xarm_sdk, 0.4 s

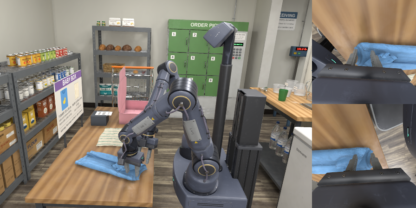R 336 37 45, 13 21 -97, -93 35 -5, 40. L 374 137 40, -4 -24 -97, 93 -35 5, 40. Base. Camera 246 1072 666, 3 -95 -30, -100 -4 4
right.set_servo_cartesian([335.9, 36.6, 45.0, -177.1, 14.1, -110.0])
right.set_gripper_position(313)
left.set_servo_cartesian([374.3, 137.0, 39.7, 177.1, 13.9, 68.6])
left.set_gripper_position(308)
base.move(0.0, 0.0, 0.0)

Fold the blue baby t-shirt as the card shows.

right.set_servo_cartesian([337.7, 40.4, 36.4, -177.1, 14.1, -109.9])
left.set_servo_cartesian([374.2, 137.7, 36.4, 177.1, 13.9, 68.8])
base.move(0.2, 0.0, 0.0)
